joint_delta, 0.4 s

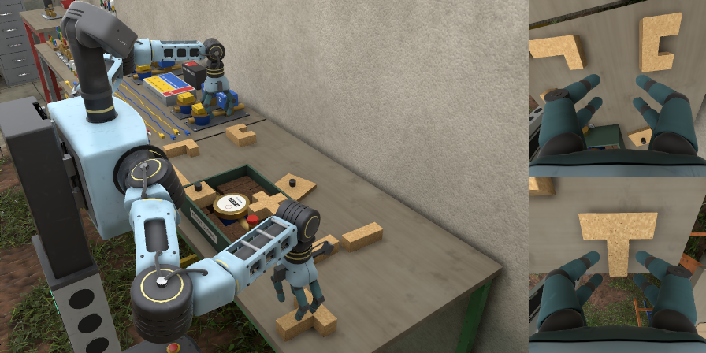R joints 105 118 -111 133 -100 89 -74, 272 -431 881, 0 0 -100, 0 -100 0, 46, tips 19 -31 131, 19 31 131, -19 31 131, -19 -31 131. L joints 113 55 -120 74 -74 84 3, 537 397 956, -1 -1 -100, 98 -19 -1, 46, tips 19 31 131, 19 -31 131, -19 -31 131, -19 31 131. Torso joints 658. Base. Camera -166 -1022 1660, 45 72 -53, 84 -55 -3

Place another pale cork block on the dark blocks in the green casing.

R500500500500500500500501t500500500i500500500m500500500r500500500 L485495503403501511490501t500500499i500500500m500500500r500500500 B500500500
